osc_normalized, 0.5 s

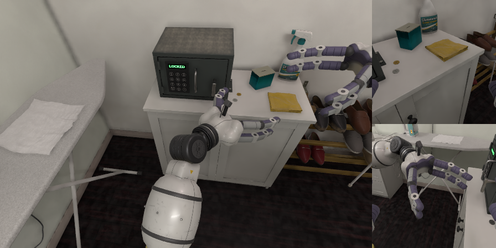R 606 -507 1079, 48 83 -27, 87 -49 3, 202, tips 29 -117 235, 29 116 235, -29 116 235, -29 -116 235. L 731 -373 929, 15 -96 -24, -99 -15 -5, 202, tips 29 117 235, 29 -117 235, -29 -117 234, -29 117 235. Camera 401 138 1484, 56 -38 -74, -59 -80 -4

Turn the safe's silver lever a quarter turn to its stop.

done
